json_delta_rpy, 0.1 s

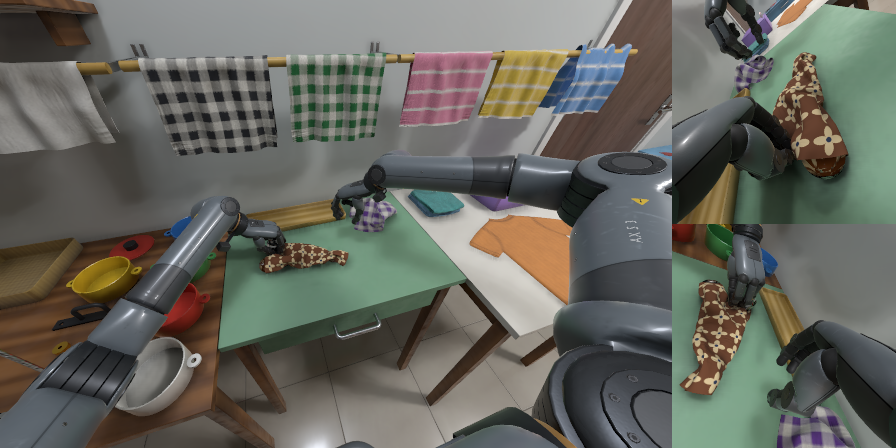R 647 -221 883, 3 5 -100, 70 72 6, 34, tips 17 21 123, 26 72 124, 6 72 124, -13 40 67. L 653 14 796, 2 -9 -100, -16 98 -9, 0, tips 18 -44 121, 24 -57 124, 6 -55 123, -14 -43 57. Base. Head -17 40. Camera 130 -25 1319, 73 -23 -64, -30 -95 0

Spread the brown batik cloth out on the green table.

{"left": {"position": {"x": -0.3, "y": 0.6, "z": 2.6}}}
